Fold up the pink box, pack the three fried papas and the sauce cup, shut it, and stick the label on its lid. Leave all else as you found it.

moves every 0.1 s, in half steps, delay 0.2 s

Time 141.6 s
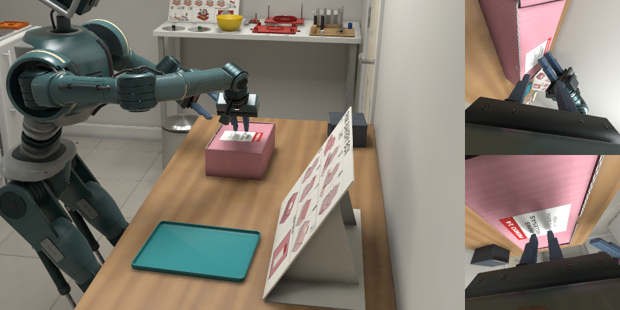C522 R509658683511584553402501519020e450606601 L494645694566539436544411491050e455656796

R500520500
R500510500
R500502497500500500530
R498476486
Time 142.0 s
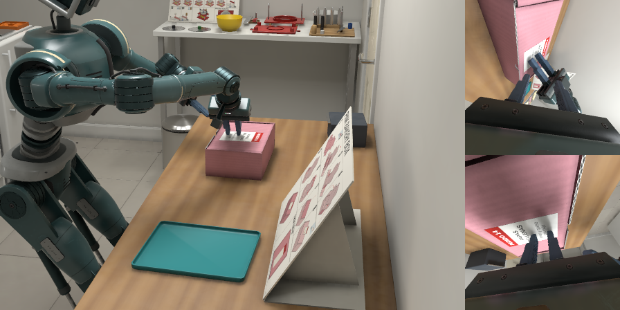C522 R507662684511584553402500519020e450607601 L494645694566539436544411491050e456655796

R495446467
R488436441
R482446420
R481454410
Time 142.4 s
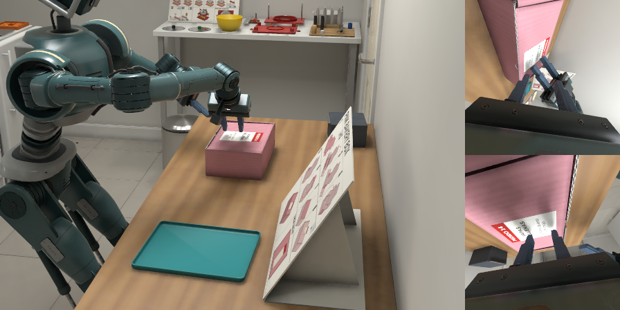C522 R507656680511584553402500519040e448605598 L494645694566539436544411491050e456655796

R482458414
R484466428e461490465
R488476447e470492476
R495488470e484494488 L500500500
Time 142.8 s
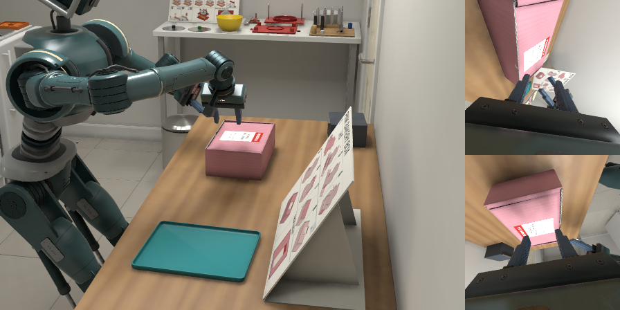C522 R503645661511584553402500520050e438603586 L494645694566539436544411491050e456655796

hold
R500500500
hold
hold
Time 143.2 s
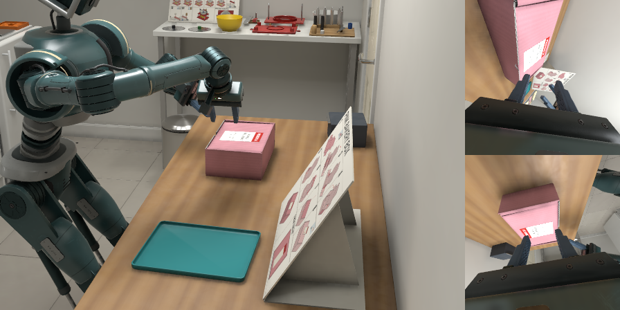C522 R501642654511584553402500519050e434601583 L494645694566539436544411491050e456655796

hold
hold
hold
hold
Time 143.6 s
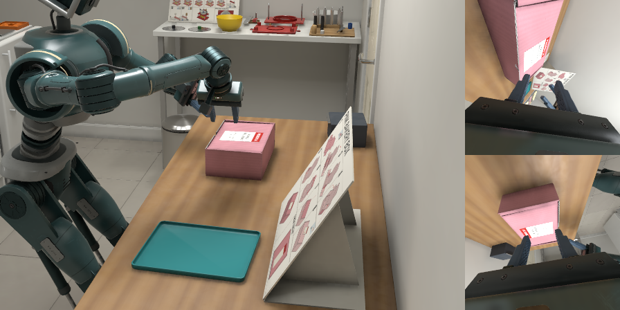C522 R501642654510584553402500519050e434601583 L494645694566539436544411491050e456655796

hold
hold
hold
hold
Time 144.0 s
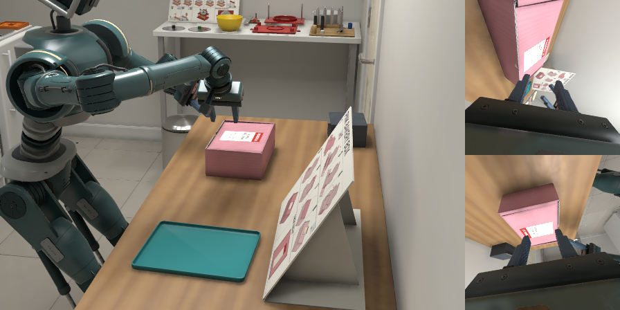C522 R501642654510584553402500519050e434601583 L494645694566539436544411491050e456655796

done
